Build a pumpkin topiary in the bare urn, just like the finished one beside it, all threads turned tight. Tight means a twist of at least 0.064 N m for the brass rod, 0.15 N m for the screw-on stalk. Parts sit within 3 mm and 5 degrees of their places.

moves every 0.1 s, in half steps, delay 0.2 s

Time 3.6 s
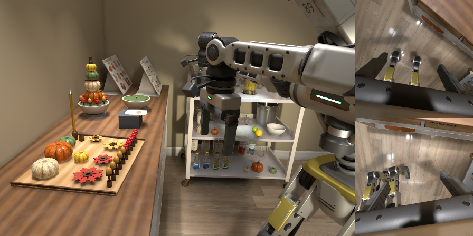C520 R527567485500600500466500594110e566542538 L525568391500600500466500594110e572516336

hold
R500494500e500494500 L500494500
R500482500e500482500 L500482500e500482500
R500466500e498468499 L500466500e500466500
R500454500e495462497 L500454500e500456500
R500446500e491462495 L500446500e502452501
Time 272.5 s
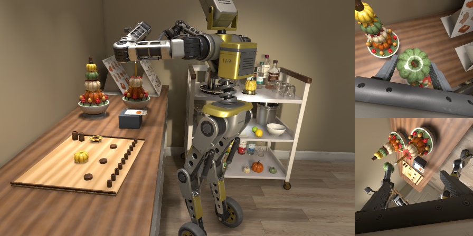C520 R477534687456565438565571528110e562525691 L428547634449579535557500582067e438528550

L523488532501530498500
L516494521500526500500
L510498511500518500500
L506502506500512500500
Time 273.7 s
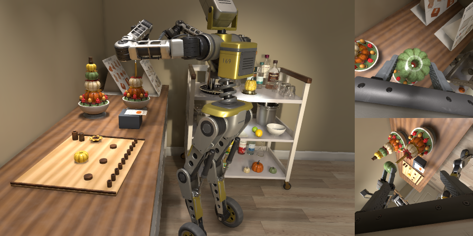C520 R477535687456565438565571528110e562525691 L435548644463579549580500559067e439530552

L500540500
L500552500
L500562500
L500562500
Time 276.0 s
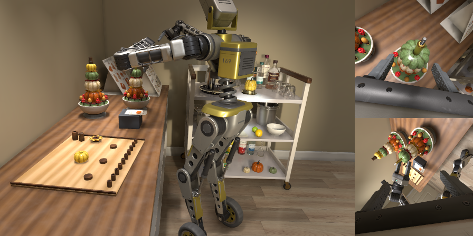C520 R477534687456565438565571528110e562525691 L441566636463579549580500560083e439538542

L476494449499470497500
L466516431499466497500
L461532417500468500500
L458540410500470500500e514494420
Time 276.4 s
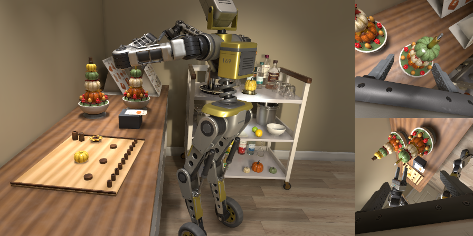C520 R477535687456565438565571528110e562525691 L437564624454579541566499575083e440537535

L459544409498470499500
L460544410498470499500
L462546411500468500500
L464544412500466500500
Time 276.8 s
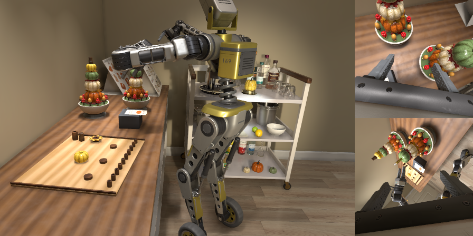C520 R477535687456565438565571528110e562525691 L428573604446579529547500588083e444536517

L466544411499464497500
L469544410499464497500
L472544409500464500500
L475544409500464500497
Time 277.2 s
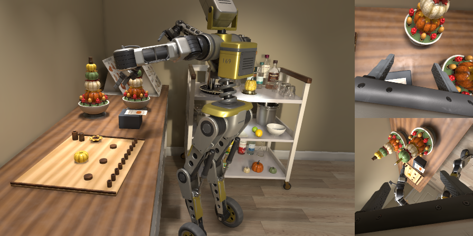C520 R477534687456565438565571528110e562525691 L420583584442580513521499598083e449533505

L477544408498464499500
L478544406498464499500
L481544406500464500500
L486544406501464498500
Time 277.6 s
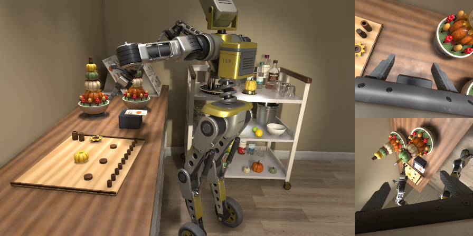C520 R477534687456565438565571528110e562525691 L415593564440580497494499600080e454528497

L486544406500468500500
L487546404498472499497
L489546403499474497497
L488546405501472498500
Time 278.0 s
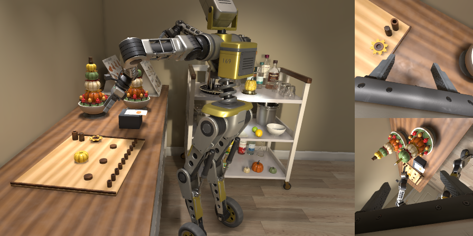C520 R477534687456565438565571528110e562525691 L411603542443580482469500595077e459523492

L489546408500470500500
L491544416500468500500
L496536440498470499500
L499526462498476499500
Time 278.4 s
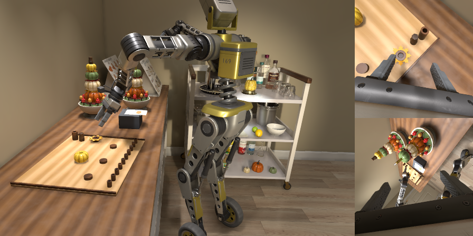C520 R477534687456565438565571528110e562525691 L409613522449581470449499586077e460521490

L500516479500484500500
L500508488500490500500
L500504496
L500502500500498500500
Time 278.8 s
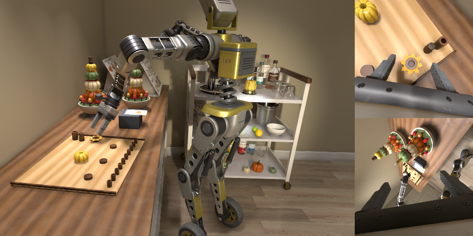C520 R477534687456565438565571528110e562525691 L409617516454581463437500578077e459523491

hold
hold
L498508499
L497520498
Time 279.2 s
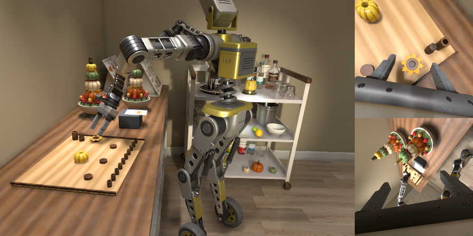C520 R477534687456565438565571528110e562525691 L409618516454581463437500577077e459523491

L495530497
L497536498
L498532499
L500522500
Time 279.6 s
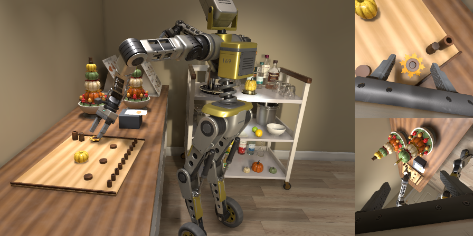C520 R477534687456565438565571528110e562525691 L408624516454581463437500577077e457527493

hold
hold
L500500500
L500500500500500500476
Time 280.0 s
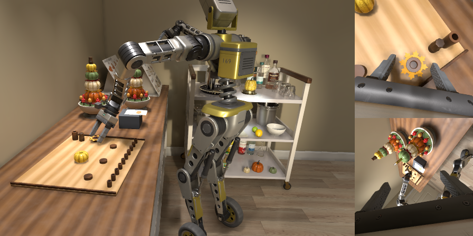C520 R477534687456565438565571528110e562525691 L408626516454581463437500577077e457529494

hold
hold
hold
hold
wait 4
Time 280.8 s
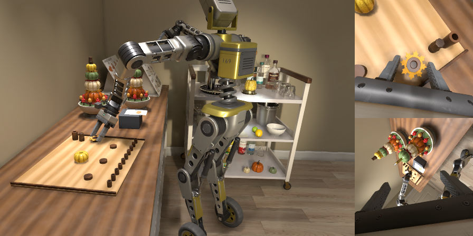C520 R477534687456565438565571528110e562525691 L408626516454581463437500577057e457529494

hold
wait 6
L500484500
L500466504
L504446521500510500500
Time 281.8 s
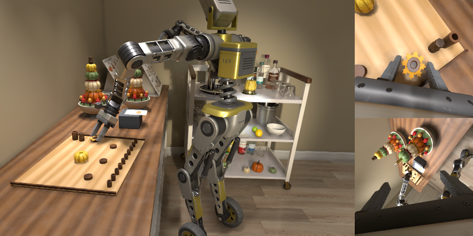C520 R477535687456565438565571528110e562525691 L408626516454581463437500577055e457528493

L506434541500520500500
L510428562500526500500
L514430580500530500500
L516434588500530500500
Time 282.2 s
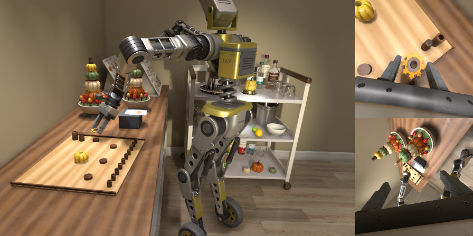C520 R477534687456565438565571528110e562525691 L409613522451581468445500583055e460521490

L516436591500526500500
L517440593500524500500
L516442595500526500500
L518444596500528500500
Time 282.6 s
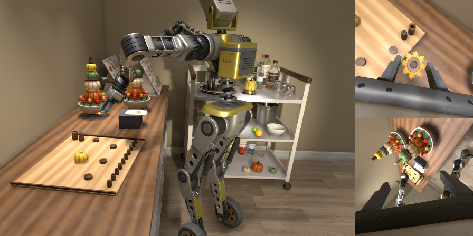C520 R477534687456565438565571528110e562525691 L413599542445581479464500593055e459522491

L520444597500530500500
L519444599500532500500
L519444599500532500500e466522547
L520444597500532500500e465518556
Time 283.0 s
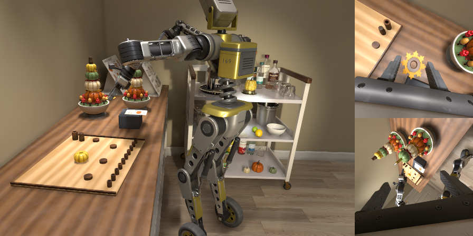C520 R477534687456565438565571528110e562525691 L417586563442581491485500599055e453529498

L520442597500532500500
L520446597500532500500
L519444599502532501500
L520444597500532500500
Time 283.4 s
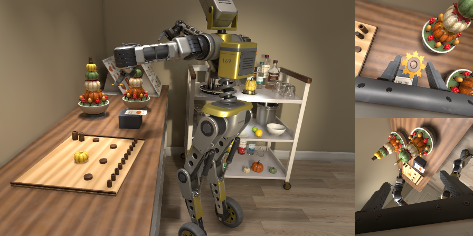C520 R477534687456565438565571528110e562525691 L422573585442581506510500599055e446533512

L521444595500532500500
L521442598502530501500
L521444598500528500500e482486587
L521446598500526500500
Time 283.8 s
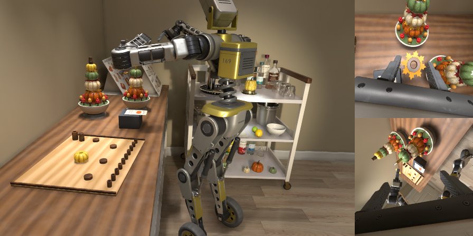C520 R477535687456565438565571528110e562525691 L426561606445581520534500594055e440535530

L522448596502524501500
L522454596502528501500
L522462594500532500500
L518478576500532500500
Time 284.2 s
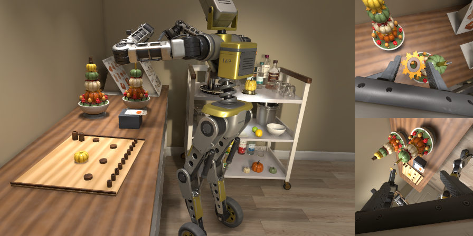C520 R477535687456565438565571528110e562525691 L431549628450581530552500585055e438531549

L514494552503528499500
L507508527503516499500
L504516514
L502514508500502500500
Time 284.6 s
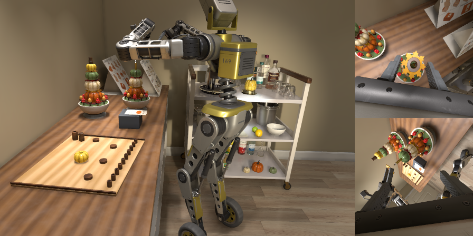C520 R477534687456565438565571528110e562525691 L435545643458581541569500572055e439530557

hold
hold
hold
L499512497
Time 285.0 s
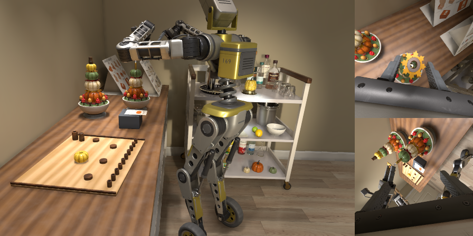C520 R477534687456565438565571528110e562525691 L435548644459581542570500571055e440531557

L499526497
L500532500
L500534500e499506490
L500530500e499506490
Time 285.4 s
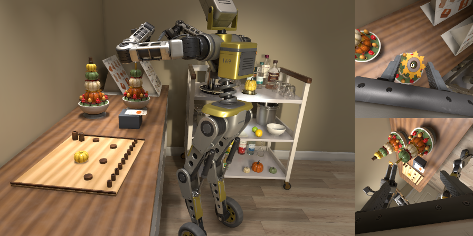C520 R477534687456565438565571528110e562525691 L435552644458581542570500571055e440533556

L500526500
L501536498
L500542500
L500536500
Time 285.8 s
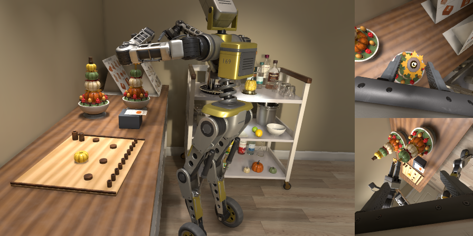C520 R477534687456565438565571528110e562525691 L435559644458581542570499571055e440536554

L500526500
L500514500
hold
hold
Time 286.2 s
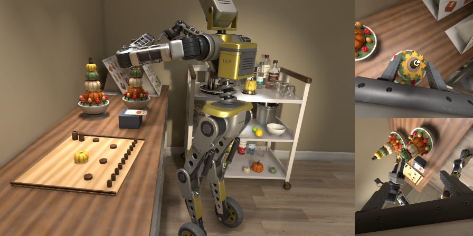C520 R477534687456565438565571528110e562525691 L435565644458581542570500571055e440538553

L500502500500500500521
hold
hold
hold
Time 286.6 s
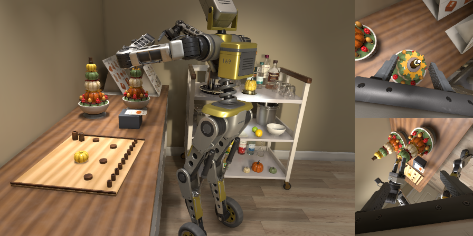C520 R477535687456565438565571528110e562525691 L435565644458581542570500571076e440539553

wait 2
L511494490
L521488475
L529484454500498500500
L528486433500492500500
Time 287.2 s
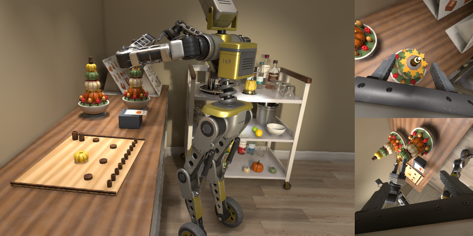C520 R477535687456565438565571528110e562525691 L437564641458581542570499571076e440538552

L504498414500484500500
L478510404498478499500
L465516398498474499500e506492406
L462516399500474500500e513484403
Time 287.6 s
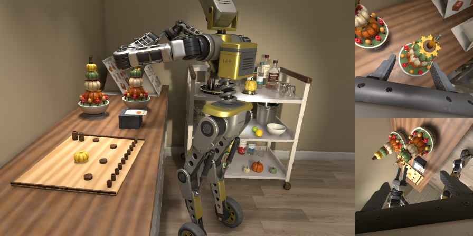C520 R477534687456565438565571528110e562525691 L438563624454581537562500578076e439538538

L462516399499474502500
L463518397499474502500
L463516397500472500500
L465516398500472500500
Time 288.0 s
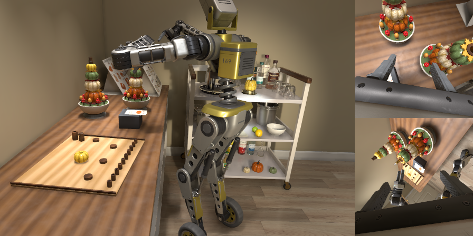C520 R477535687456565438565571528110e562525691 L430567601447580527545500589076e444534517

L466518399500474500500
L467520397498474499500
L470522397497472501500
L474522399499472502500
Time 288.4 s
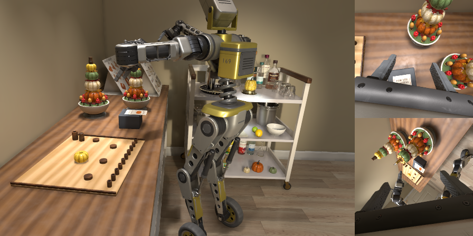C520 R477534687456565438565571528110e562525691 L422571578443580516526500597076e454526498

L476524398500474500500
L477526396500474500500e558458453
L477528396499474502500
L481528398499474502497
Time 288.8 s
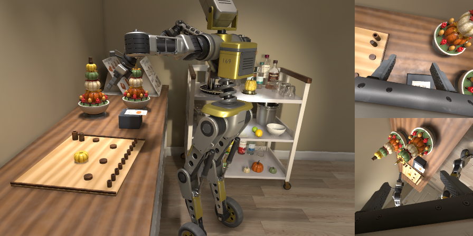C520 R477535687455565438565571528110e562525691 L417576555440580503506500600076e466516485

L483530398500474500500
L486532397500476500500
L488534398500476500500
L490534399500476500500
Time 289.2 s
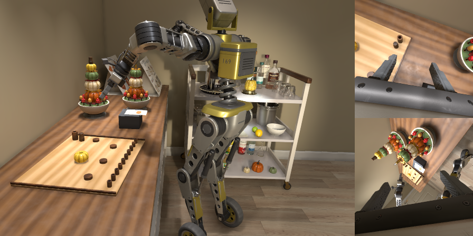C520 R477534687456565438565571528110e562525691 L413583533440580492486500599073e476508480

L492536398499478502500
L494538399499478502500
L494540399500480500500
L495540402500482500497
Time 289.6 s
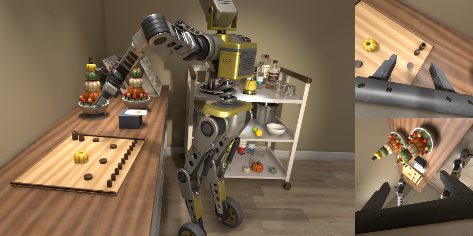C520 R477534687456565438565571528110e562525691 L411591510442579481469500595073e482504478

L497542403498482499500e506510494
L496544405500480500500
L495548406500478500500
L496552412500474500500
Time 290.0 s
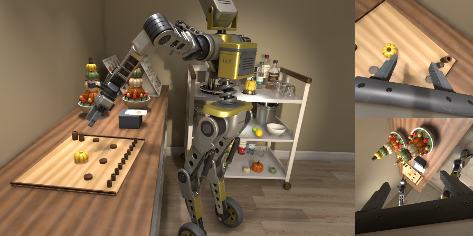C520 R477534687456565438565571528110e562525691 L410600488445579473456500590070e483505477

L498548429499474502500
L500542449499478502500
L501534470500488500500
L501526487
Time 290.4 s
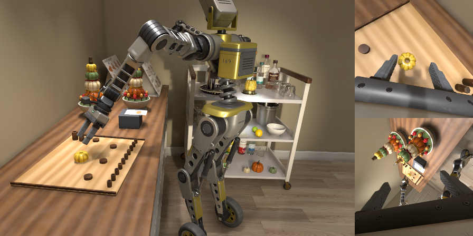C520 R477535687456565438565571528110e562525691 L409611472451579463440500580070e478511478

L500514496
hold
hold
L497510498500498500500
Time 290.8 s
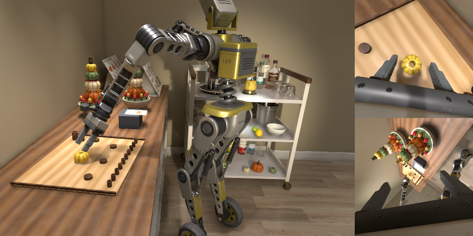C520 R477534687456565438565571528110e562525691 L409615470451579463439500579070e476513479

L496524495
L495536497
L497542498
L498536499
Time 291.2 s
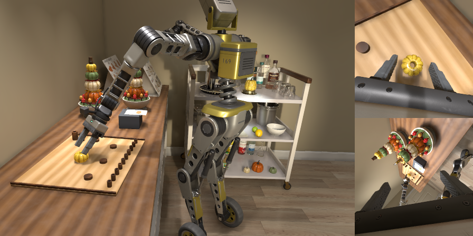C520 R477534687456565438565571528110e562525691 L408619470452579462438500579070e473516480

L500524500
L500512500
hold
hold
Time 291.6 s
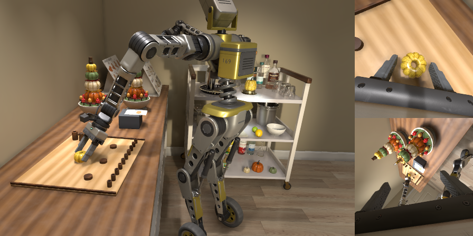C520 R477534687456565438565571528110e562525691 L408625470452579462438500579070e469519482

L500500500500500500478
hold
hold
hold
hold
